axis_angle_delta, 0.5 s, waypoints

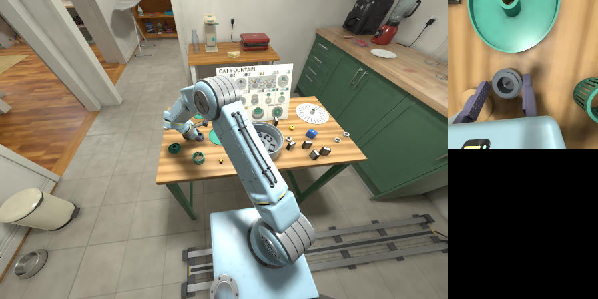R 554 237 888, 14 -49 -86, -96 -27 -1, 59. Base. Camera 14 175 1491, 60 -7 -80, -12 -99 0

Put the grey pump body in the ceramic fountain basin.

position: 0.0 0.0 0.0; gripper: 3.8
